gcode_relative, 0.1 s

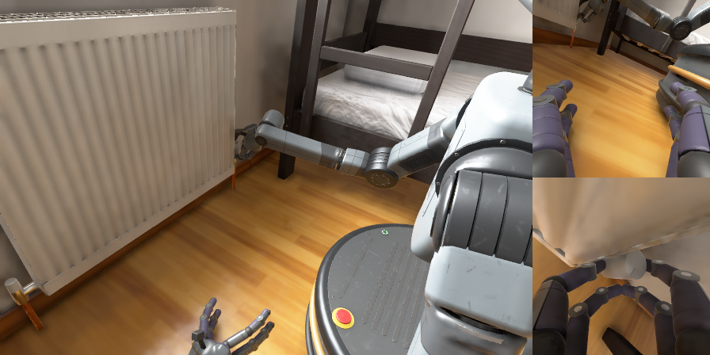R 876 -342 218, 68 -12 -72, 54 -58 61, 47, tips 22 -32 175, 22 34 176, -22 7 169, -22 -7 169. L 433 209 92, 13 -99 -7, -92 -14 37, 151, tips 22 88 176, 22 -88 176, -22 -88 176, -22 88 176. Camera 156 585 862, 43 -71 -56, -83 -56 7

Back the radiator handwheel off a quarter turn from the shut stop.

T1 G91 G1 X-0.6 Y-0.6 Z0.0 A-0.4 B-0.4 C0.0 S34.8
T1 M100 (thumb) 0.0 -14.0 3.0
T1 M100 (index) 0.0 21.0 6.0
T1 M100 (middle) 0.0 7.0 2.7
T1 M100 (ring) 0.0 -7.0 2.8
